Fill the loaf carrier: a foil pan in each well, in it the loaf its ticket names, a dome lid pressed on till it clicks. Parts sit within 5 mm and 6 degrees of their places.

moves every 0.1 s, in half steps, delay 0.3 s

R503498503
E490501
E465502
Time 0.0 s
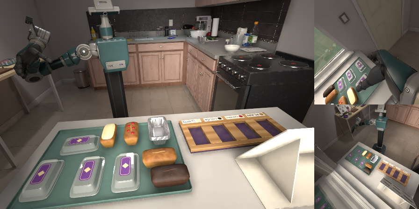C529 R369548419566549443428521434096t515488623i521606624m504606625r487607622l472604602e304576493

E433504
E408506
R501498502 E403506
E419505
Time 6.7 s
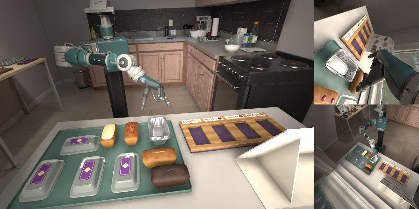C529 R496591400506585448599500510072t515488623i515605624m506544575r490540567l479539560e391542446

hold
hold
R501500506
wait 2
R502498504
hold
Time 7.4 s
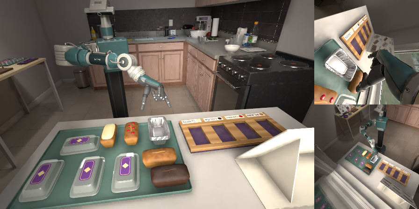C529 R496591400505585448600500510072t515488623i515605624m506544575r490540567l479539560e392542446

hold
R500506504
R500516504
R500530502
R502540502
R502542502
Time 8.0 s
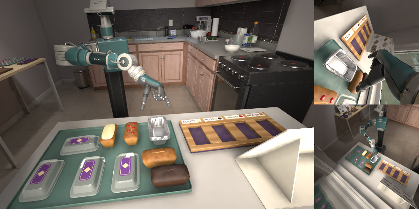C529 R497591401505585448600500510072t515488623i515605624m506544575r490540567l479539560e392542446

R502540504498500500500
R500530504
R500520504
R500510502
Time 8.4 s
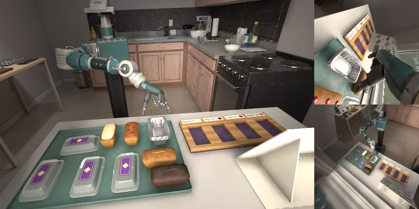C529 R497599401505585448600500510072t515488623i515605624m506544575r490540567l479539560e392546446

hold
R502500504
hold
hold
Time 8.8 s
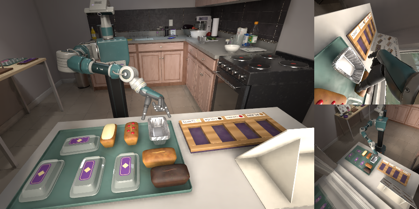C529 R497604401505585447600500510072t515488623i515605624m506544575r490540567l479539560e392549446

R500500502
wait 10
R502506504
R504516504500498500500
R506530503
R508538503500498500500e512518503
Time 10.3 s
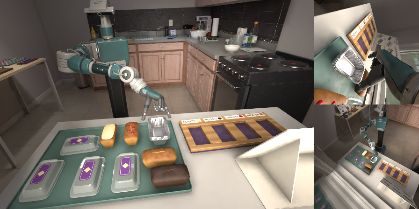C529 R497604401505585447600500510072t515488623i515605624m506544575r490540567l479539560e392549446

R506538503
R502528502
R500520504
R500514504
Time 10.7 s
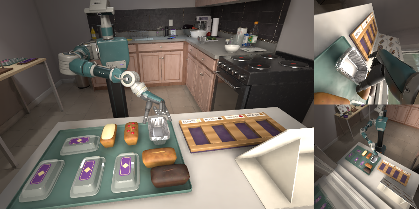C529 R498611401506585447599500511072t515488623i515605624m506544575r490540567l479539560e394552446

hold
R500502502
hold
hold
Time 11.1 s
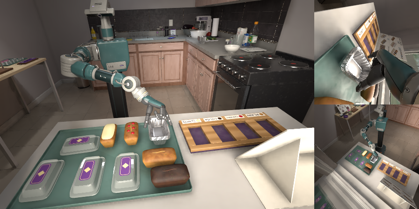C529 R498615401506585447599500511072t515488623i515605624m506544575r490540567l479539560e395554446

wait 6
Rt500504501i500490502
Rt500510502
Rt500511501i500491501
Rt500506500i500495500
Rt500503501i500495501m500500499r500500499l500501499
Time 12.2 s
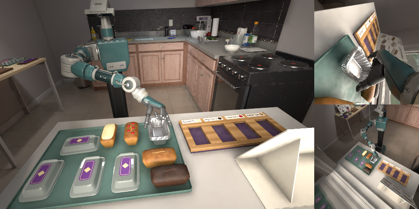C529 R498616401506585447599500511068t515490624i515600625m506544575r490540567l479539560e395555446

Rt500504502i500492502m500500497r500500497l501500498
Ri500493502l501500497
Rt500509501i500492501m500500497r500500497l501500497
R500496504m500500497r500500497
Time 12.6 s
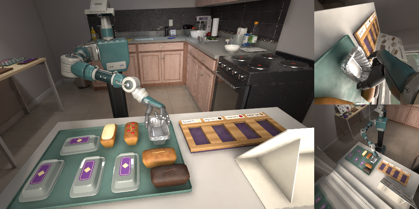C529 R498616401506585447599500511062t515494624i515597625m506544574r490540566l479539559e395555446

R500488504m500500497r500500497l500500498
R502474504
R502458504m500500497r500501498l500501498
R495444507
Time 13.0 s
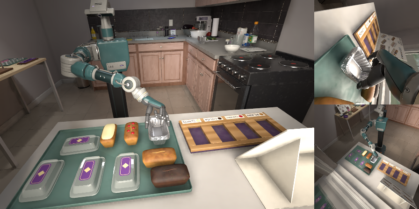C529 R498615401506585447599500511060t515495624i515596626m506544570r490540562l479539556e394555446

R481432512500504500500
R466434520500510500500m500500499r499501499l500501499e464452500
R447456532500516500500e452454499
R437480537500518502500e444468500
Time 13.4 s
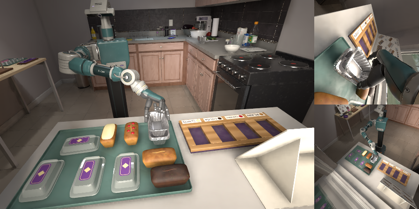C529 R496604402506585447599500510060t515495624i515595626m506544567r491541560l479540554e391548446

R443494532502516502500e450482501
R459498526502512500500e464488502
R474500519500508500500
R485502512500506502500
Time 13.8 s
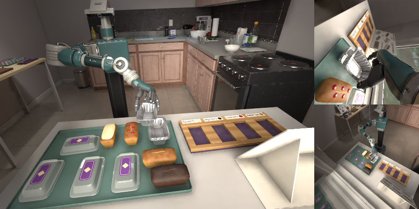C529 R485597407500585447600500500060t515495624i515595626m506544567r490541559l478541554e382541446

hold
R498500504
R500498504
hold
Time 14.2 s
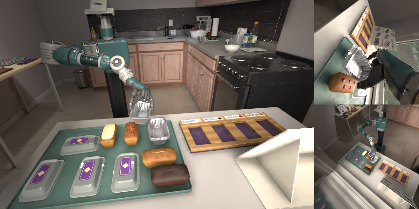C529 R480598410497585447600500494059t515495624i515595626m506544567r490541559l478541554e376539446

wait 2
B502503501
B505508502
B510515504
B514523505
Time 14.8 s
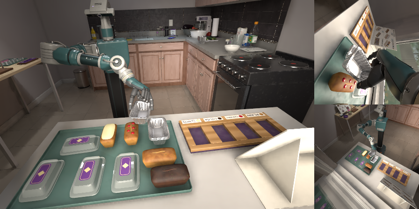C529 R479597410497585448600500494059t515495624i515595626m506544567r490541559l478541554e376539446

B518530507
B522535509
B526540510
B529546511
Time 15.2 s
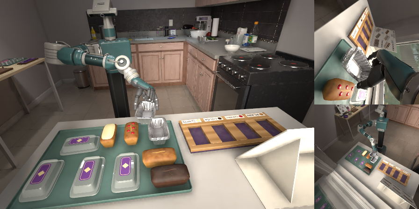C529 R487597409497585447600500495059t515495624i515595626m506544567r490541559l478541554e385539444

B531550512
B533554513
B534557514
B536559514
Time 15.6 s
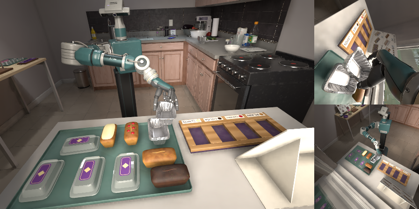C529 R511597407499585447600500498059t515495624i515595626m506544567r490541559l478541554e407539439

B537560514
B537560514
B537560515
B536559515
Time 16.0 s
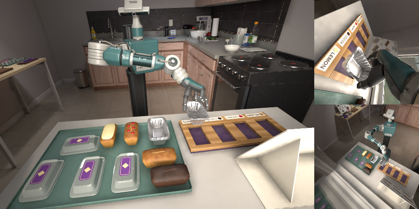C529 R546597406501585447600500502059t515495624i515595626m506544567r490541559l478541554e440539433

B535557514
B534554513
B532550512
B529546511
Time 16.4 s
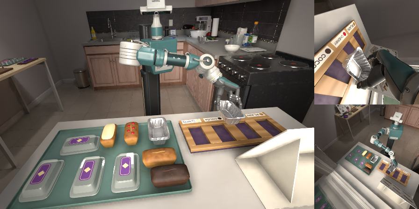C529 R582597405503585447600500506059t515495624i515595626m506544567r490541559l478541554e475539428

B525542510
B522536509
B518530507
B515523505
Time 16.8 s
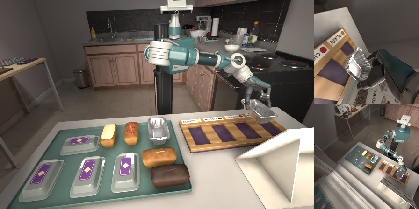C529 R613598405505585448599500510059t515495624i515595626m506544567r490541559l478541554e505539424

B511517504
B506510503
hold
hold
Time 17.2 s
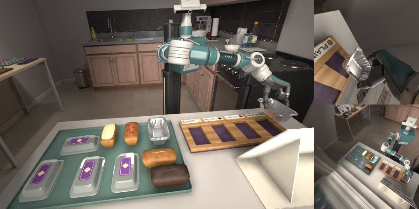C529 R632597407506585448599500512059t515495624i515595626m506544567r490541559l478541554e524539423

hold
hold
hold
hold
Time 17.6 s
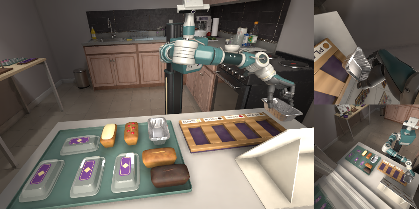C529 R636597407506585448599500513059t515495624i515595626m506544567r490541559l478541554e527539423

hold
hold
R498504504
R494508503
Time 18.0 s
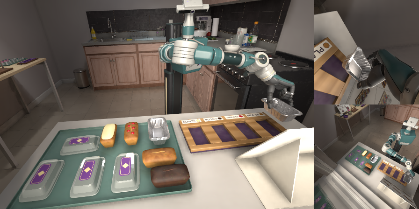C529 R636597407506585448599500513059t515495624i515595626m506544567r490541559l478541554e527539423

R488516503
R484520503
R486516503498502500500
R490510503t499507501e494498497
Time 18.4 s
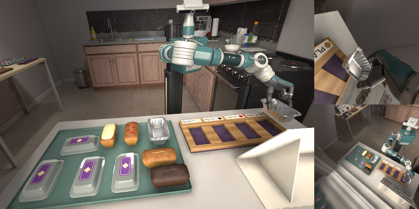C529 R635599407507585448599500513059t515495624i515595626m506544567r490541559l478541554e527540423

R496506504e498498498
R500504504
hold
hold
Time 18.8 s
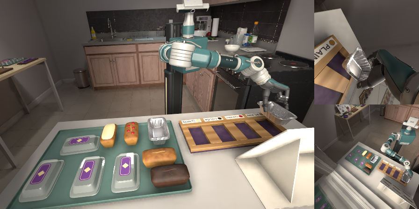C529 R632602407506585447599500512059t515496624i515595626m506544567r490541559l478541554e525541422

hold
R502506504
R502516504500498500500
R502532504500496500500
R502542504500496500500
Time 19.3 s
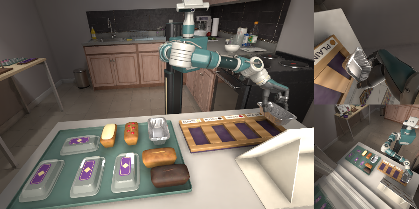C529 R632602407506585447599500512059t514496624i515595626m506544567r490541559l478541554e525541422

R502546504
R502542502
R500536502
R500526502
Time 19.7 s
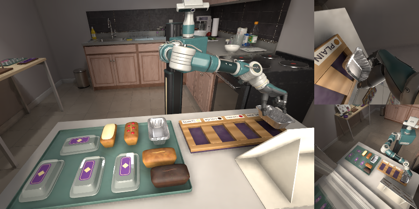C529 R632609408507585448599500514059t514496624i515595626m506544567r490541559l478541554e525545421

R500518502
R502510502
R502506504t501507501
hold
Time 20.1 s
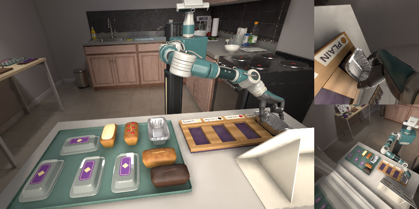C529 R632617408507585448599500514059t514496624i515595626m506544567r490541559l478541554e526550421

hold
R500498502
Rt500505501i500495501
Rt500502500i500498500
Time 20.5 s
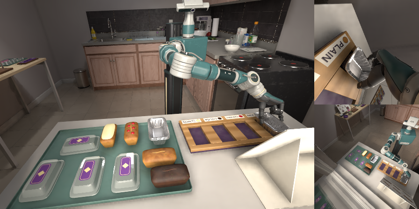C529 R632618408508585448599500514059t515496624i515595626m506544567r490541559l478541554e526552421

Rt500499500i500501500
Rt500499500i500501500
Rt500498500i500502500
Rt500498500i500502500
Rt500495499i500506499m500500501r500500501l500500501
Rt500494499i500507499m500499504r500500502l500498503
Ri500506499m500500505
Rm500500506r500500502l501499504
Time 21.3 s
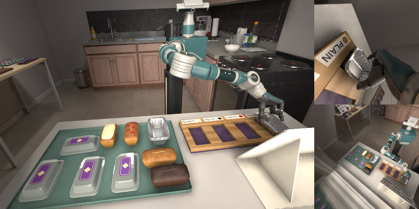C529 R632618408508585448599500514064t515493624i515599625m506544567r490541559l478541554e526552421

Rr500500502l501499502
Rr500500502l501500502
Rt500501500m500500501r500500502l500500502
Rr500500502
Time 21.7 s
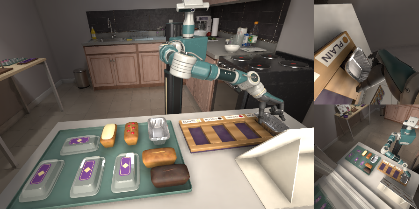C529 R632618408508585448599500514072t515487623i515605624m506544572r490541562l478539557e526552421

Rr500500502
hold
Rr500499501
hold
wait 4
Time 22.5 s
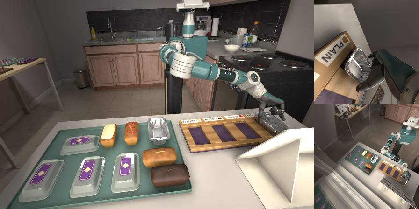C529 R632618408508585448599500514072t515488623i515605624m506544574r490540566l478539560e526552421

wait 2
R500498502
R500488502e498488500
R500474504e500476502
R500456504
R496442504
R474424500
R444426501
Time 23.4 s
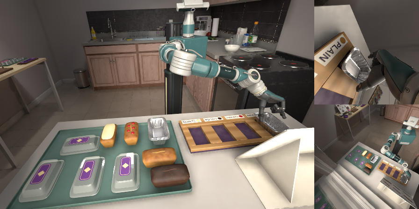C529 R632615408508585448599500514072t515488623i515605624m506544574r490540566l478539560e526549421

R414440499e409462502
R392462497e391476507
R382482496e385494512
R380494496e378502522
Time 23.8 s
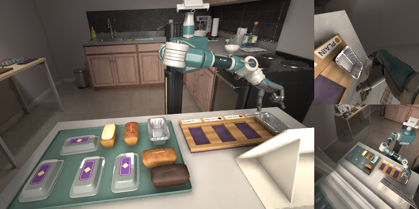C529 R624600408508585447599500514072t515488623i515605624m506544574r490540566l478539560e518541421

R380500496500502500500
R380502496
R380502498
R378502498502502502500
